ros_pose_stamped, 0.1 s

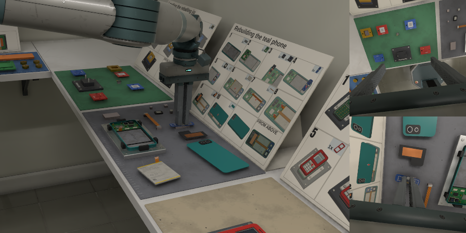R 705 -140 844, 0 0 -100, -100 -3 0, 9. L 555 248 1073, 0 0 -100, 0 -100 0, 128. Base. Camera 228 -1166 1314, 38 85 -38, 92 -39 4
right_pose: {position: {x: 0.7053, y: -0.1402, z: 0.8441}, orientation: {x: -0.719, y: 0.695, z: 0.000, w: 0.000}}
right_gripper: {position: 0.0087}
left_pose: {position: {x: 0.5546, y: 0.2476, z: 1.0728}, orientation: {x: 1.000, y: 0.000, z: -0.001, w: 0.000}}
left_gripper: {position: 0.1280}
base: {forward: 0.0000, left: 0.0000, turn_left: 0.000}

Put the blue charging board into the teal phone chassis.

right_pose: {position: {x: 0.7023, y: -0.1422, z: 0.8629}, orientation: {x: -0.719, y: 0.695, z: 0.001, w: -0.001}}
right_gripper: {position: 0.0079}
left_pose: {position: {x: 0.5546, y: 0.2474, z: 1.0729}, orientation: {x: 1.000, y: 0.000, z: -0.001, w: 0.000}}
